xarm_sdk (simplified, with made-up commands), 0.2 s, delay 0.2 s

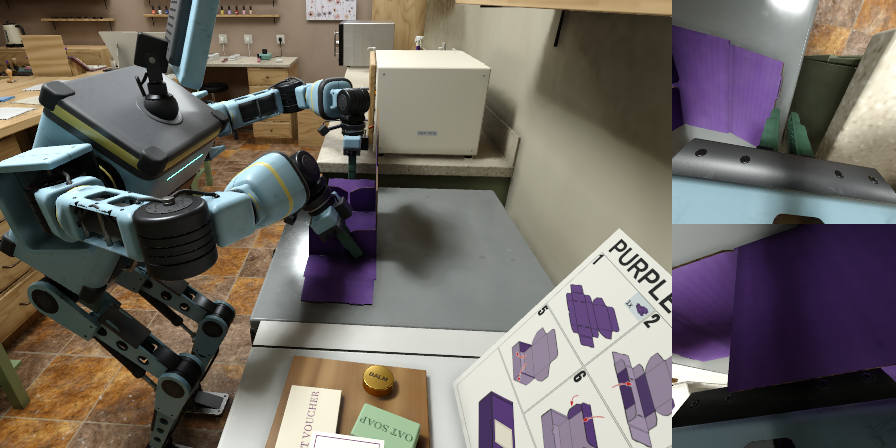R 594 -88 21, 58 4 -81, -6 100 0, 2. L 532 292 38, 1 -5 -100, -9 99 -5, 13. Base. Camera 683 -837 491, -15 87 -48, 98 17 0
right.set_servo_cartesian([594.2, -88.0, 20.8, 179.9, 35.6, -176.6])
right.set_gripper_position(18)
left.set_servo_cartesian([531.8, 291.9, 38.5, -177.1, 0.2, -174.7])
left.set_gripper_position(102)
base.move(0.0, 0.0, 0.0)

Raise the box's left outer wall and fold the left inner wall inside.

right.set_servo_cartesian([596.2, -89.4, 8.5, 180.3, 37.3, -176.7])
right.set_gripper_position(2)
left.set_servo_cartesian([534.6, 266.2, 83.3, -166.3, 0.3, -174.6])
left.set_gripper_position(109)
base.move(0.0, -0.1, 0.0)
